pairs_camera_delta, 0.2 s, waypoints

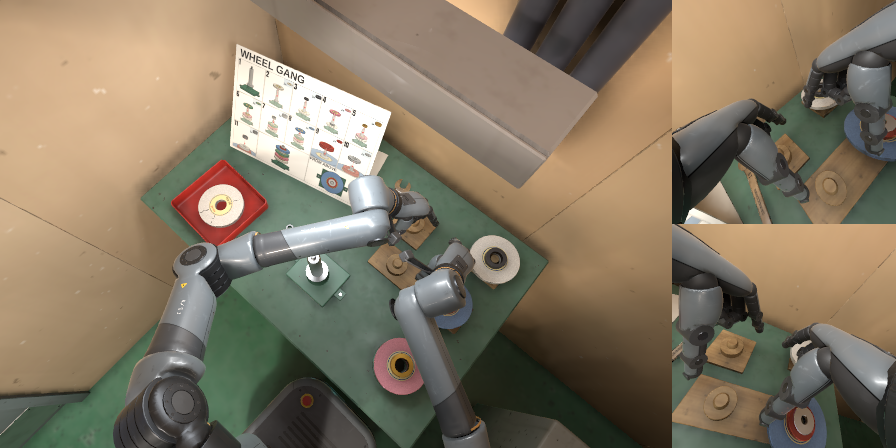R 236 85 966, -13 19 97, 77 -59 22, 68, tips 17 -11 122, 29 104 124, 6 43 75, -13 40 67. L 183 13 994, 11 54 84, -87 46 -18, 69, tips 17 12 122, 29 -103 124, 6 -44 74, -13 -40 67. Base. Camera 1076, -2 -34 -94

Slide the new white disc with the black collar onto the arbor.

R: position x=+0 y=+2 z=-2 rotation rx=+0.1 ry=+0.0 rz=+0.0 grip=-1 thumb thumb_x=+0 thumb_y=+1 thumb_z=+0 index index_x=+0 index_y=+0 index_z=+0 middle middle_x=+0 middle_y=+0 middle_z=-1 ring ring_x=+0 ring_y=+0 ring_z=-1 | L: position x=+0 y=+2 z=-1 rotation rx=+0.1 ry=+0.0 rz=+0.0 grip=-1 thumb thumb_x=+0 thumb_y=+0 thumb_z=+0 index index_x=+0 index_y=-1 index_z=+0 middle middle_x=+0 middle_y=+0 middle_z=+0 ring ring_x=+0 ring_y=+0 ring_z=+0 | base forward=+27 left=+0 turn_left=+1.8
